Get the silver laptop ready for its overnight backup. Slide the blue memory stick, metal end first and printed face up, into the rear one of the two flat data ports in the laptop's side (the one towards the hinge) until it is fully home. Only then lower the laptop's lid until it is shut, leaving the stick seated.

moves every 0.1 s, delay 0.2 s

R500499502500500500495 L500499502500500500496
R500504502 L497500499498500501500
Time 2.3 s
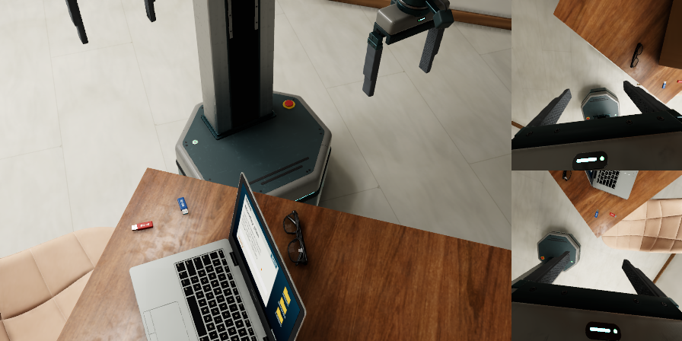C551 R429680491500600500412500452127e357624535 L566700475500600500412500452126e609640549

R500511502500500500487 L491501495496500501487
R501527501 L480504486491499502500
R502544499500500500487 L466506476486499504486
R504560497 L454509467481499505500
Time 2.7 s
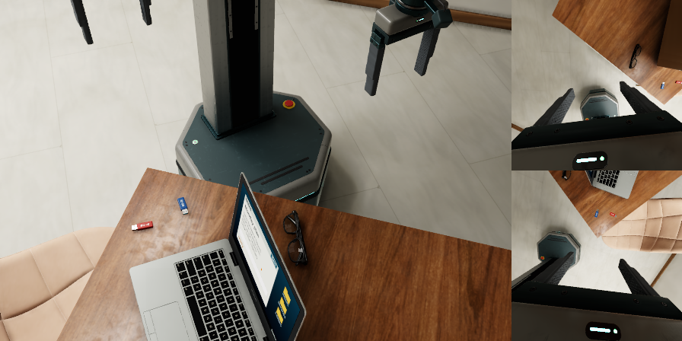C551 R430685491500600500412500452098e357625535 L563701472499600495413497452098e608641549

R506569494500500500489 L446510461478499507486
R510572490499500500500 L443510459476498507500
R514573486498501500490 L441510458475498508487
R517572481497503499500 L441509458475498508500
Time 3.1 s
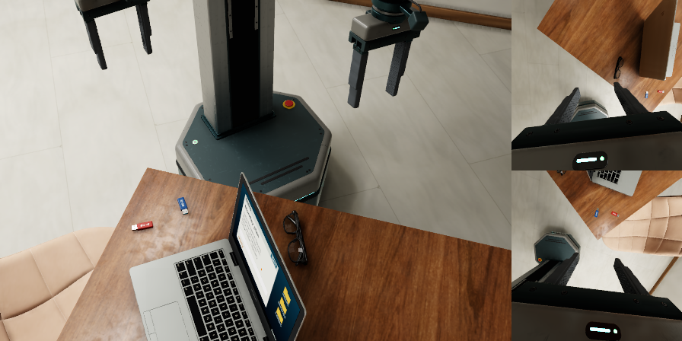C551 R431706488500600501412500452076e358633531 L547704460493596473414480453071e604645546

R520571478497505499492 L441509458475499508486
R523569474496506498500 L444508460474499508500
R526567471496507498489 L448507463474499508486
R528565468495507498500 L454507467474498508500
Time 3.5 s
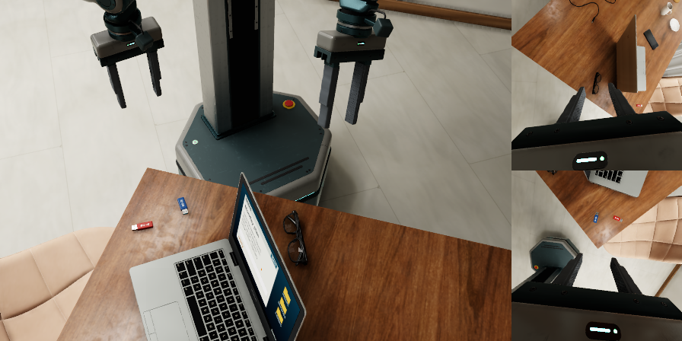C551 R436726482501600499410500456068e361654524 L531707448487587452417464458056e598651543

R529564467495507499493 L458506471474498508496
R528565468495507499500 L459509474478499507500
R526567470496506499497 L457515474483499505500
R522568474497505499500 L454522474489500503500
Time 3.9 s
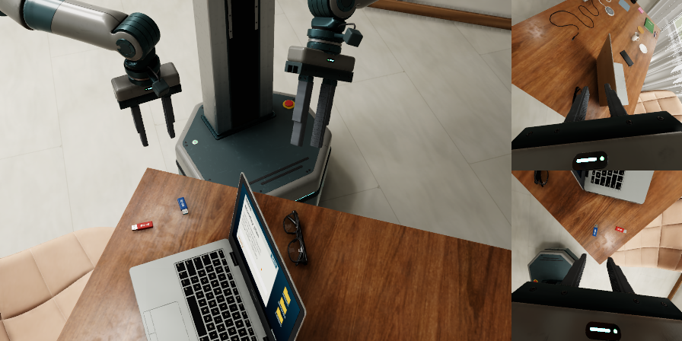C551 R445747472503600495407500462050e370678519 L517710438482570431421448467038e593661542

R517568479 L452530475
R512560485 L459531480
R507546491 L469528487
R504529496 L482518493
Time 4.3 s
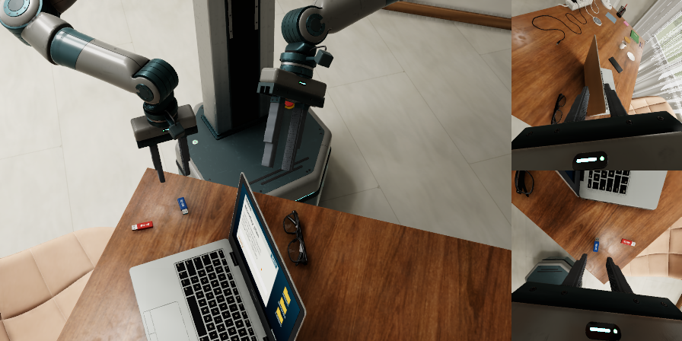C551 R451768464503600493406501466047e379693517 L503718430480564425423443472038e578669539

R502515499498500500497 L491510498
hold
R501501501499500500500
hold
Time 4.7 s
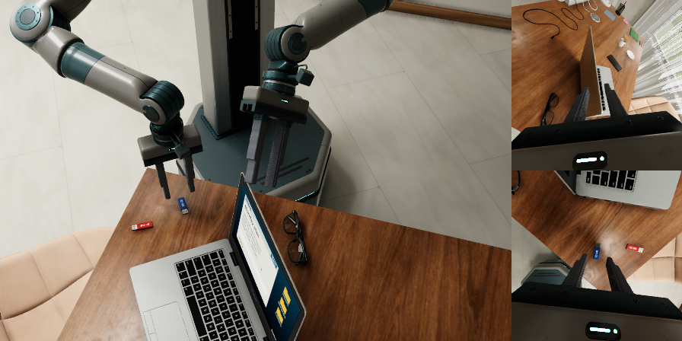C551 R452776463503600492406500466044e381697518 L498723427480563425423443472038e572672538

hold
L501499502
hold
R500498501
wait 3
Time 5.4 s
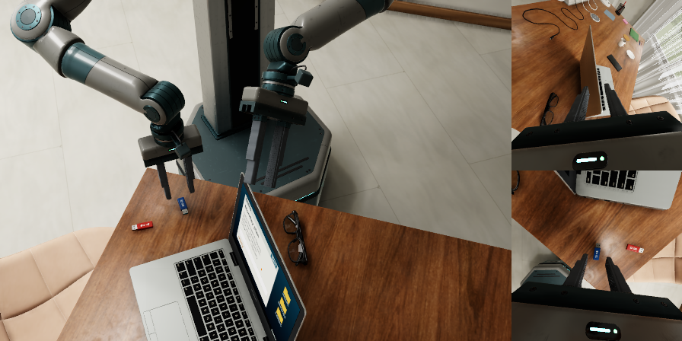C551 R452776463503600492406500466044e381697518 L498723428481563425423443472038e572672538

hold
R501498502 L501498502
R501497502 L501497503
hold
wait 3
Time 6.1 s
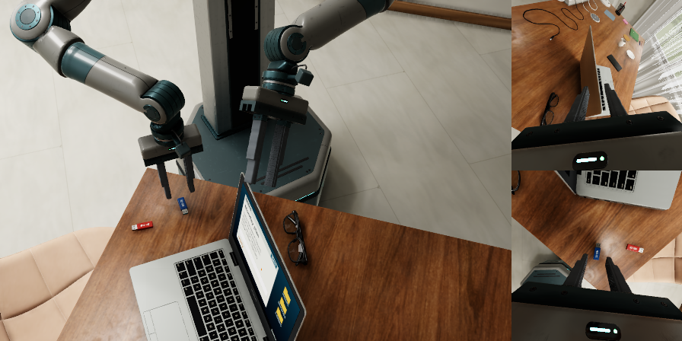C551 R452775463503600492406500466044e381697518 L498723428481563425423443472038e572672538

R500502501500500500497 L499501501
R500507501500500500491 L497505501500500500494
R501514501 L493510499
R501519501500500500497e507514504 L491514498
R501520501 L491514498
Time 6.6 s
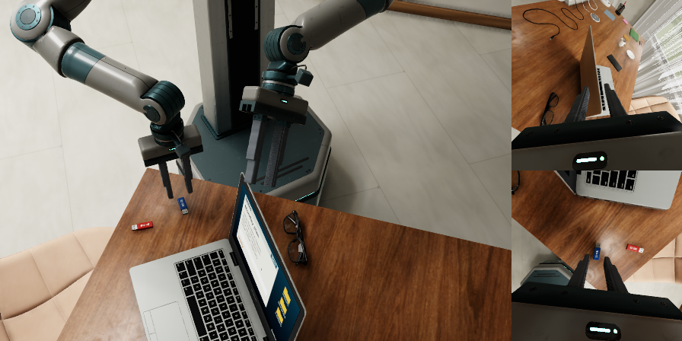C551 R452777463503600492406500466035e381698518 L498724428480563425423443472032e571673538

R500517501 L493511499
R500513501 L496506500
R500509501 L498502501500500500497
R501506501 L500500501500500500497
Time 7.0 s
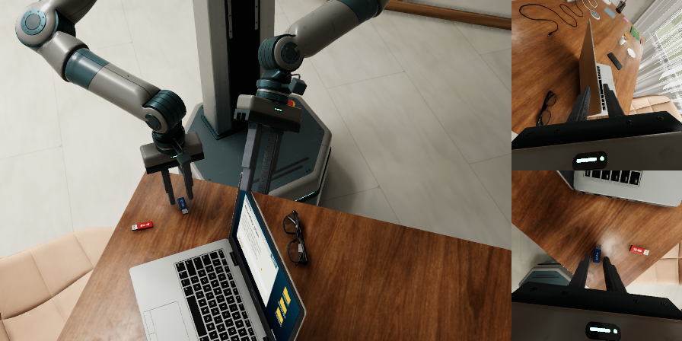C551 R452783463503600492406500466032e383702519 L495728427481563425422443472032e567675538

hold
hold
L500499502
R500499502500500500468 L500499502500500500480
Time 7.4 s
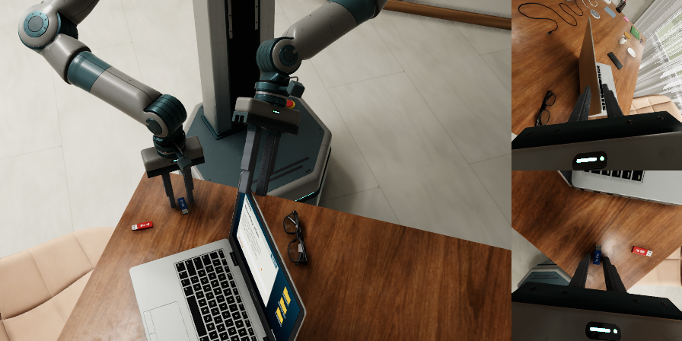C551 R452785463503600492406500466032e384702520 L495729426481563425422443472029e567675538

hold
hold
R500498501
L500499502499500501496
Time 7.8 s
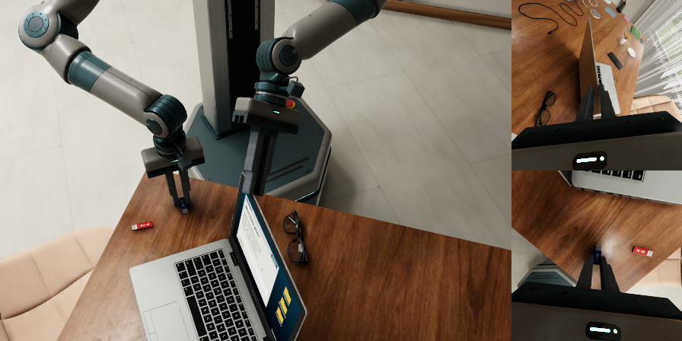C551 R452785463503600492406500466016e384702520 L495729426481563425422444472013e566675538

L500499502499500501504
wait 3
R501493500
R503488498
R511484488
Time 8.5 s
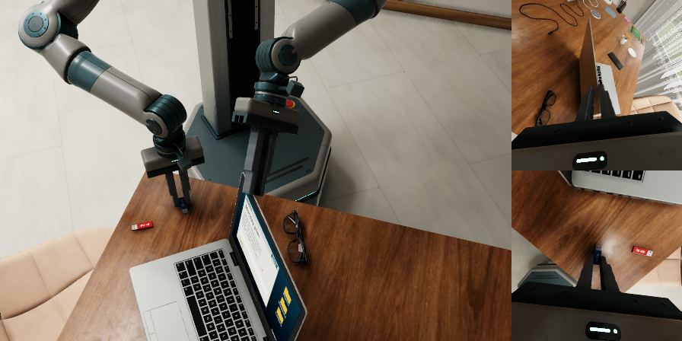C551 R452785463503600492406500466016e383702520 L495729426481563425422444472013e566675538

R519485478
R526490469
R527497465499500500500
R525503466
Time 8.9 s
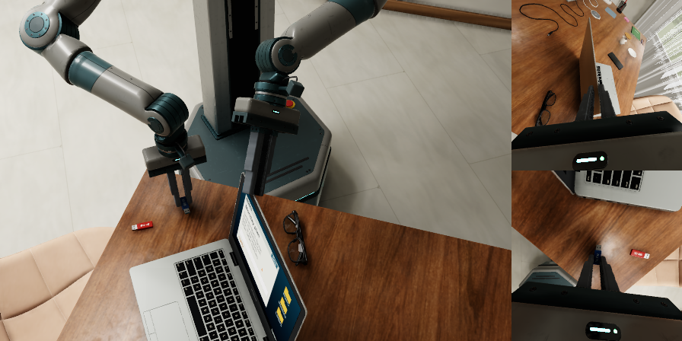C551 R456781458503600492406501466016e388703516 L495729426481563425422444472013e566675538

R520506469
R514506474
R510505480
R507503485e518507493
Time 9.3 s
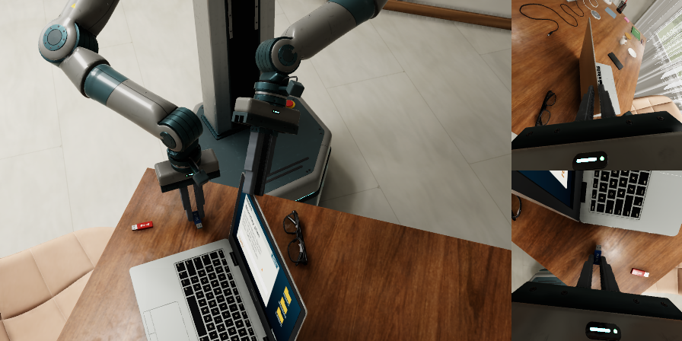C551 R463782448503600492406501466016e398706510 L495729426481563425422444472013e566675538

R505501489
R503499493
hold
hold
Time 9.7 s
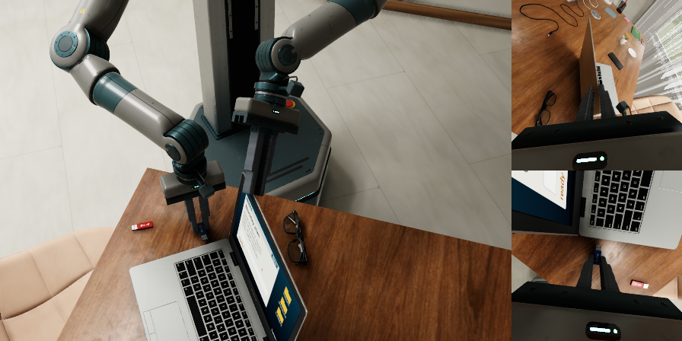C551 R465784443503600492406500466016e402708509 L495729426481563425422444472013e566675538

hold
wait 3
R501499500
R502499498501500500500
R502499496
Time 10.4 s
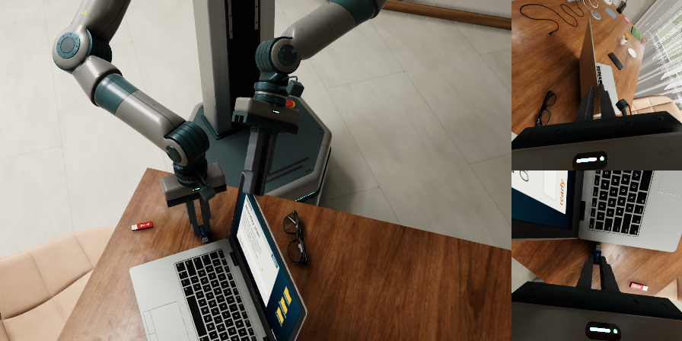C551 R465784442503600491406500466016e403708508 L495729426482563425422444472013e566675538

R502499496
R502499497
R502499498
hold
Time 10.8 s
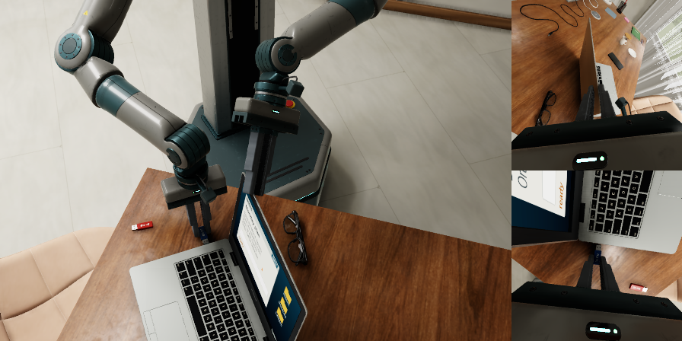C551 R465784441503600492406501466016e404708507 L495729426482563425422444472013e566675538

hold
R501499499
hold
hold
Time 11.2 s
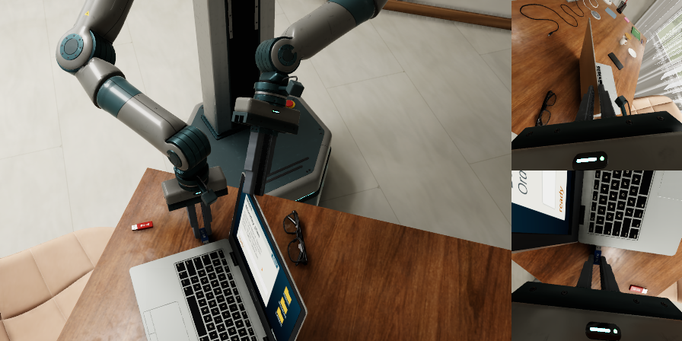C551 R466784440503600492406501466016e405708507 L495729426482563425422444472013e566675538

hold
R500498501
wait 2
R500498500
R501499498
R502499496
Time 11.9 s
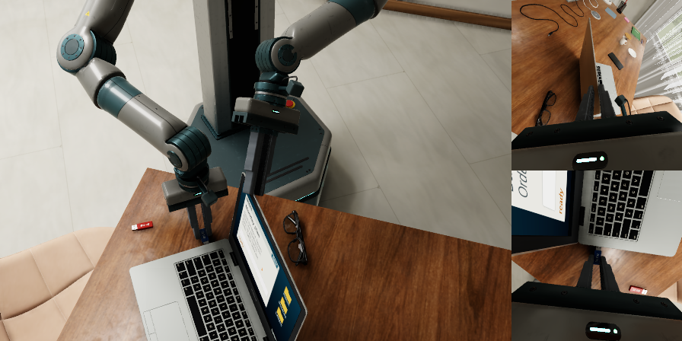C551 R466784440503600492406501466016e405708507 L495729426482563425422444472013e566675538

R503498495
R504498493499500500500
R504499492
R504499492
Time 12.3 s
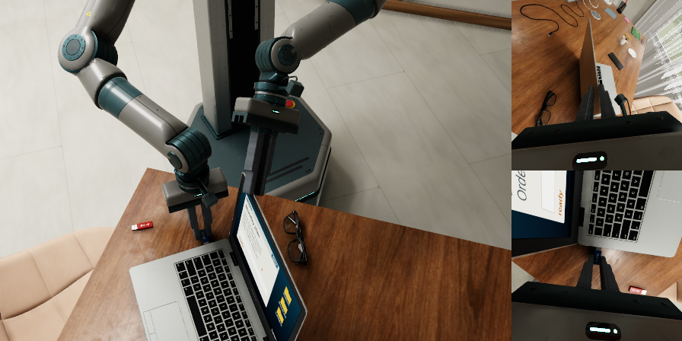C551 R466784439503600493406501466016e407708506 L495729426482563425422444472013e566675538

R503499492
R503499494
hold
R503499495
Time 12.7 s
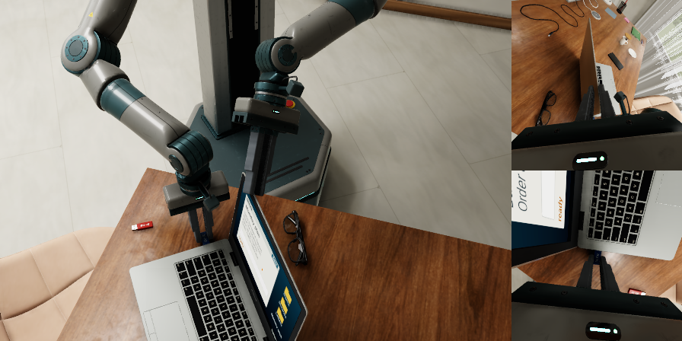C551 R467784437503600493406500466016e408708505 L495729426482563425422444472013e566675538

hold
hold
hold
R502499498
R502499500498500499514 L497498503500501501520
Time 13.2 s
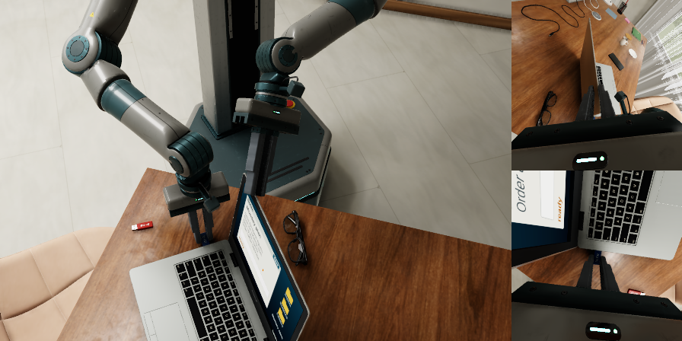C551 R467784437503600493406500466016e409708505 L496729426482563424422444471013e566675538

hold
R501499502499500500500
hold
R500497503 L502497503500501500508
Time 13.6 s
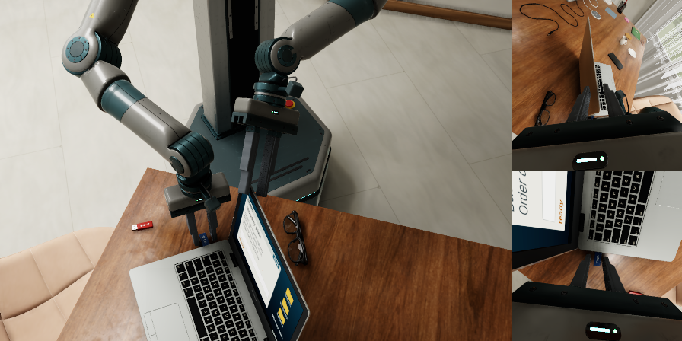C551 R467784436503600492406500466030e408708505 L495729426481563425423443472033e566675538

R500492503 L505493503
R499485503500500500496 L510487505500500500516
R499470503 L521476509
R498455504500499500490e492487495 L533467513500500500521e539488504
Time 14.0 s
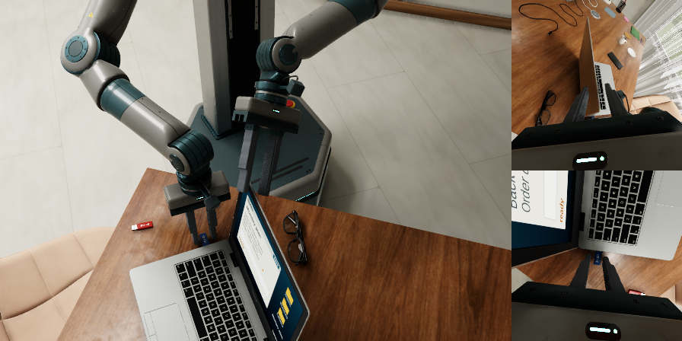C551 R467782437503600492406500466025e407707505 L495728427481563425422443472057e568674538

R499442505 L546464518e552486508
R500435507500499500492 L555466522500500500516e560486513
R505432509 L561468524
R513434512500501500500 L563471525500500500516
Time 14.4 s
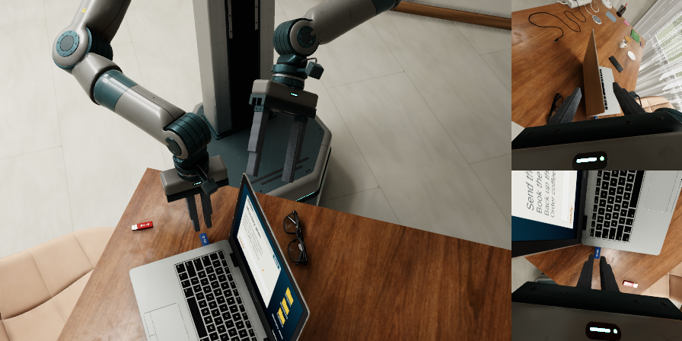C551 R467767438503600491406500465005e404702504 L507718431481563425422443472094e583670540

R526442516500504500500 L564473525
R539452520501508500500e522487481 L565473525500500500514
R551464523501511501500e532491479 L563474525
R558473523501512501505e537487476 L559476523500500500504
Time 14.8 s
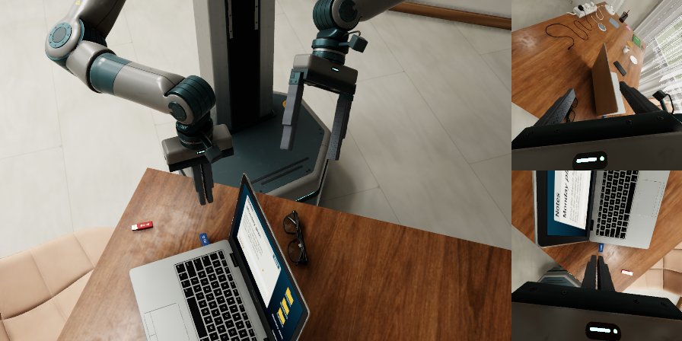C551 R475747443503600491405500470005e405697500 L529708439481563425423443472124e603665547

R562481518500512500505e543484474 L548481519
R561485508500512500500e548485475 L534486514
R550489489500509500497e549488478 L520491509
R537492472
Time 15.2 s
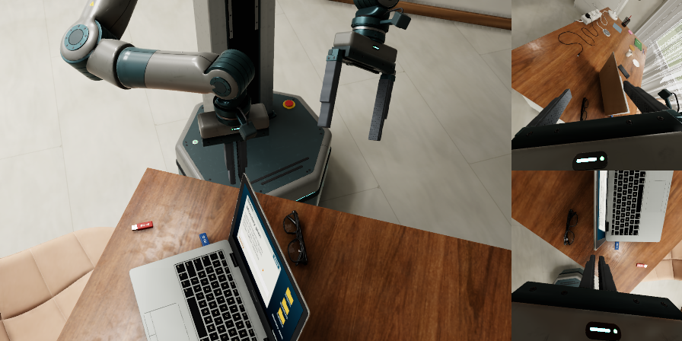C551 R494741447501600491402500483009e417692492 L544703444481563424423443472128e617661555

R523495466
R513497471 L501498502
R506498482
hold
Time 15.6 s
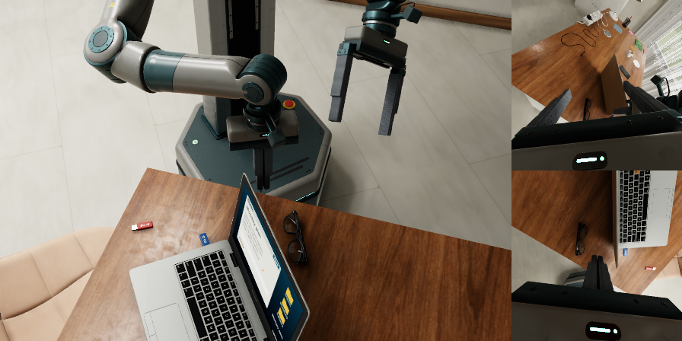C551 R501740437501600492401500486002e429689487 L545702445481563425422443472128e619660556

hold
hold
hold
R496498500
R491497498
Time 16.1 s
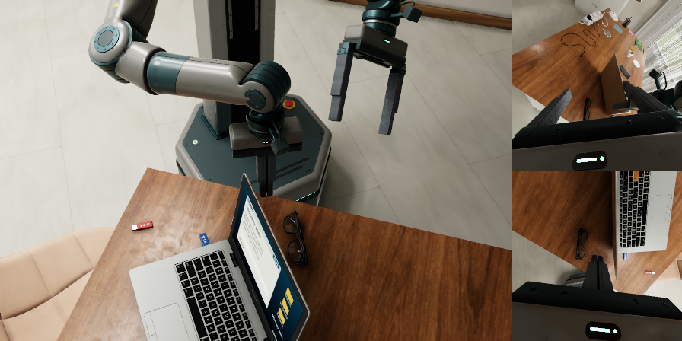C551 R501740436501600491401500486002e430689487 L545702445481563425422443472128e619660556

R481495495
R472494491 L500499502
R461494487
R450495483
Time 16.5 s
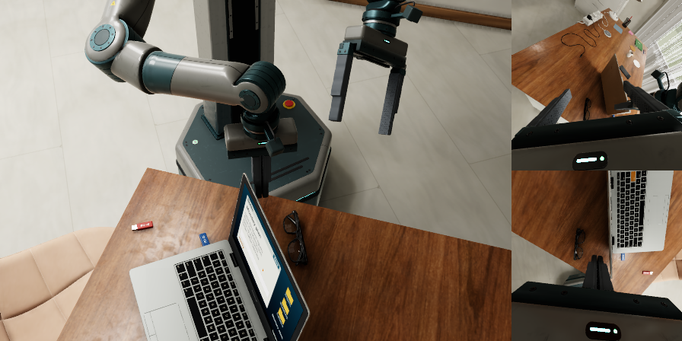C551 R496739434501600491401500486002e427688487 L545702445481563425422443472128e619660556

R441500479e466493508
R435505477e465495510
R433513477
R434520478
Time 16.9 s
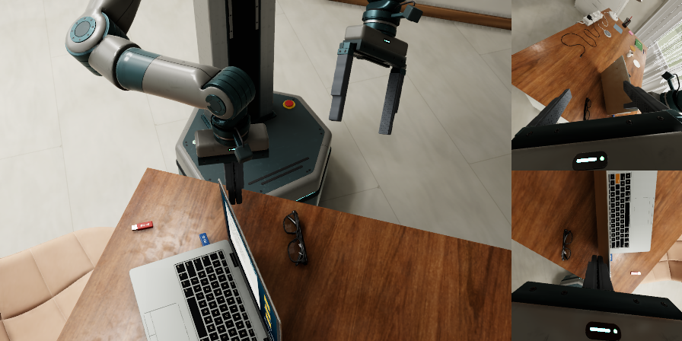C551 R478739427501600491401500486002e416685489 L545702445481563425422443472128e619660556

R438529479
R442537480
R447544482
R453550484
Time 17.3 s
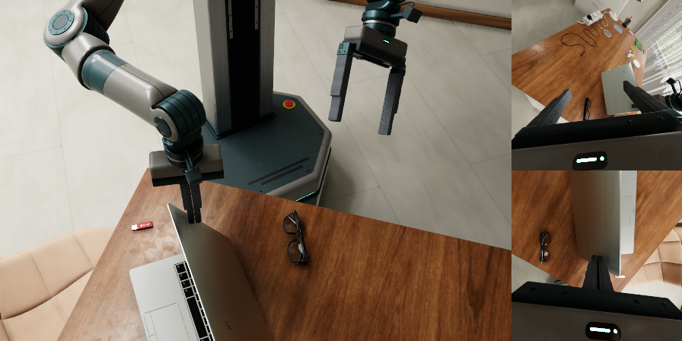C551 R459749420502600492401500486002e406685493 L545702445481563425422443472128e619660556

R461552488
R470550491
R479544494
R486537496
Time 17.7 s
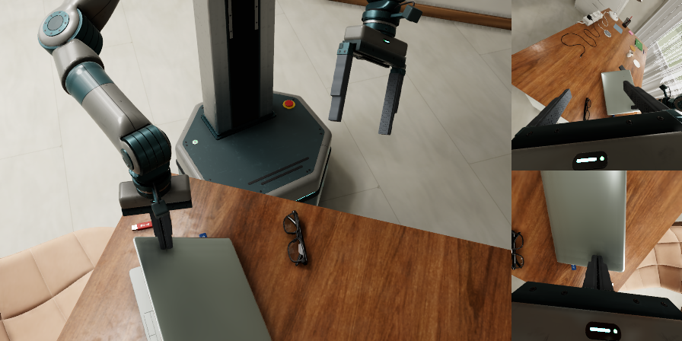C551 R447765416501600492401500486002e404688496 L545702445481563425422443472128e619660556

R492529498
R494522500
R497517500
R498513501
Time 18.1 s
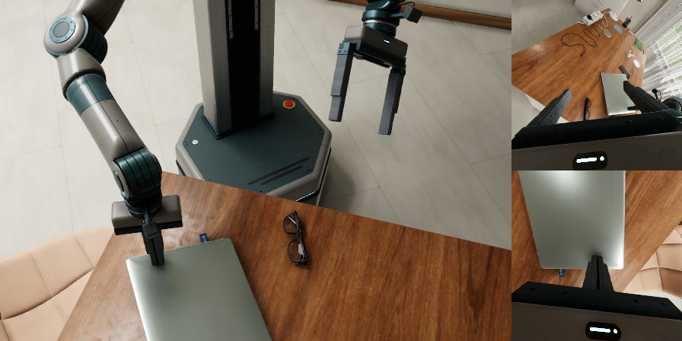C551 R444774415501600492401500486002e406691496 L545702445481563425422443472128e619660556

R499511501
R499508501
R500506501
R500504501
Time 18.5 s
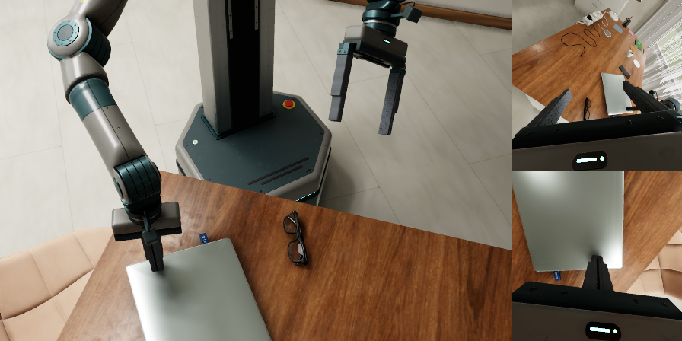C551 R444778415501600491401500486002e407693496 L545702445481563425422443472128e619660556

R500503501
R500503501
R500503501
R500502501
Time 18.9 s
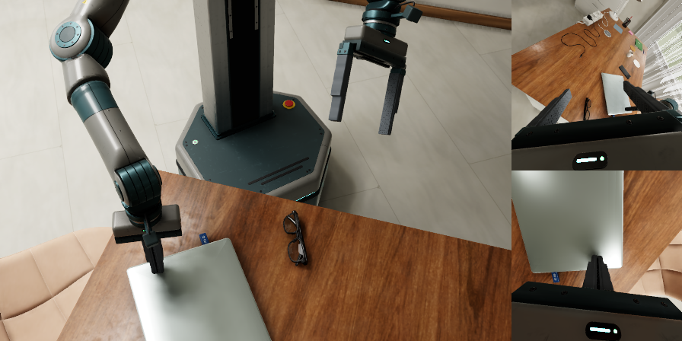C551 R443779415501600491401500486002e408694496 L545702445481563425422443472128e619660556

hold
hold
hold
R500495502500500500511
R500487502500500500536
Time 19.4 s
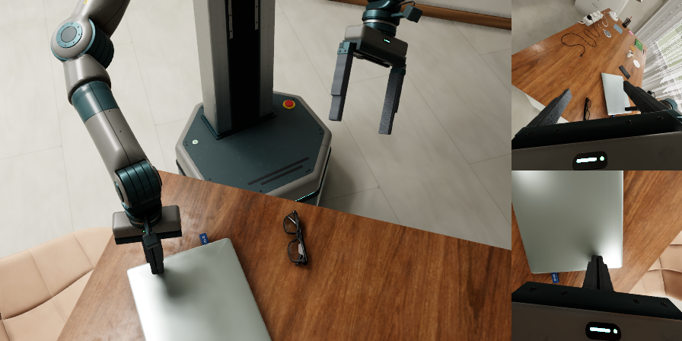C551 R443780414501600491401500486002e408694496 L545702445481563425422443472128e619660556

R498472506e490493502
R496456511500500500540
R492447521500500500540
R490444530500500500540
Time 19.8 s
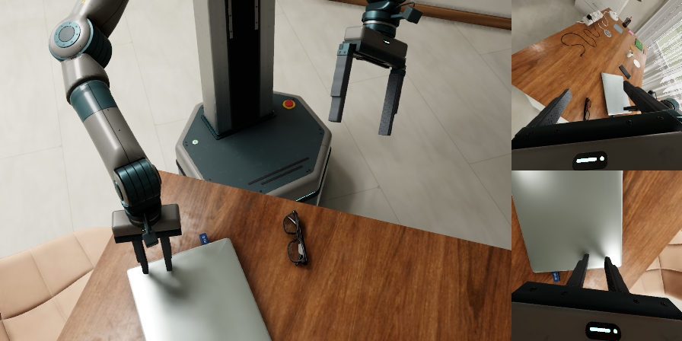C551 R443774415501600491401500486068e404692497 L545702445481563425422443472128e619660556

R488446537500500500539
R487451539500500500521
R488461534
R492472525
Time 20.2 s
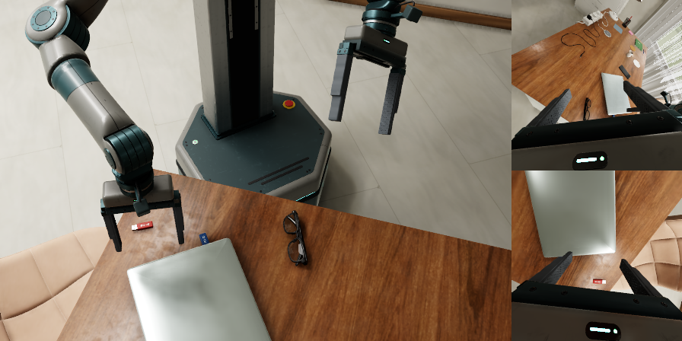C551 R440759423501600491401499486128e391684502 L545702445481563425422443472128e619660556

R496483516
hold
hold
hold
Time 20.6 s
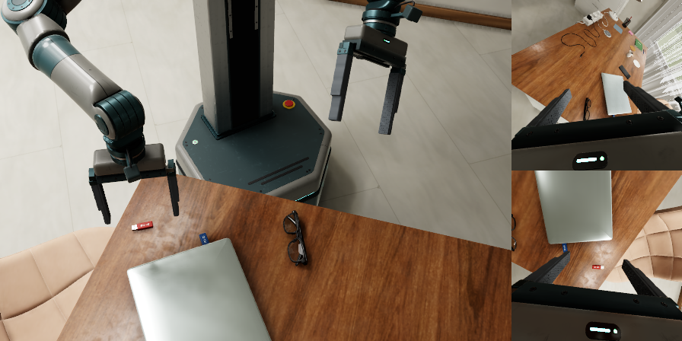C551 R438751431501600490401499486128e385680505 L545702445481563425422443472128e619660556

hold
hold
hold
hold
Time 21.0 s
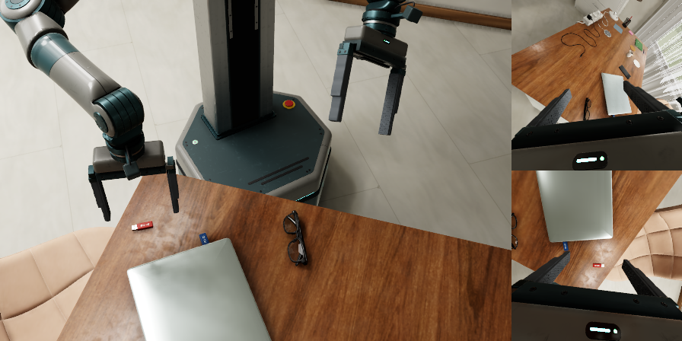C551 R437750431501600491401500486128e385680505 L545702445481563425422443472128e619660556

hold
hold
hold
hold
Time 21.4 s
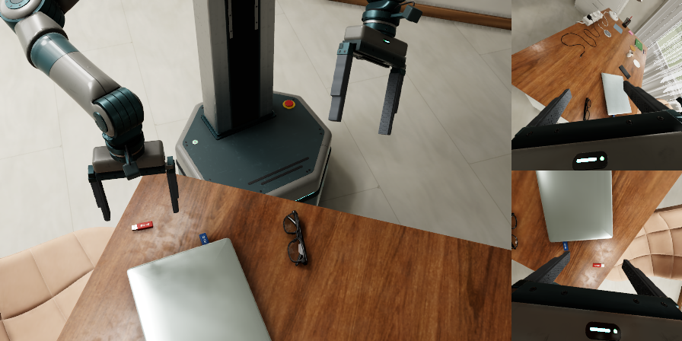C551 R437750431501600491401500486128e385680505 L545702445481563425422443472128e619660556

hold
hold
hold
hold
hold
hold
hold
hold
hold
hold
hold
hold
hold
R500498501
done
